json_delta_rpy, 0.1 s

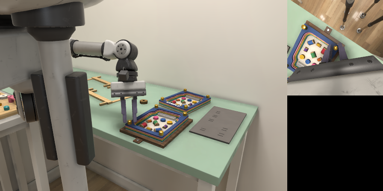R 420 -176 47, -35 -16 -92, -42 91 0, 21. Base. Camera -205 -377 371, 91 23 -35, 25 -97 1

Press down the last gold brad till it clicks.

{}
